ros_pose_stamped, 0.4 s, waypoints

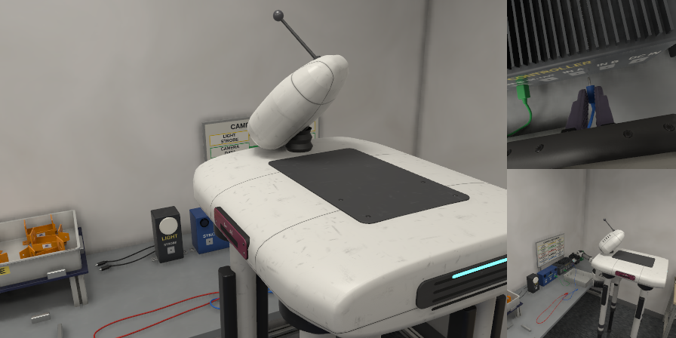R 832 -475 84, 47 -1 -88, 0 -100 1, 11. Base. Camera -586 420 838, 87 -37 -32, -40 -92 -3
pose: {position: {x: 0.8319, y: -0.4748, z: 0.0842}, orientation: {x: 0.971, y: 0.002, z: 0.240, w: 0.004}}
gripper: {position: 0.0115}
base: {forward: 0.0000, left: 0.0000, turn_left: 0.000}

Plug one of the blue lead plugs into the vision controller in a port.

pose: {position: {x: 0.8405, y: -0.4549, z: 0.0595}, orientation: {x: 0.970, y: -0.001, z: 0.244, w: 0.004}}
gripper: {position: 0.0000}
base: {forward: 0.0006, left: -0.0009, turn_left: 0.000}
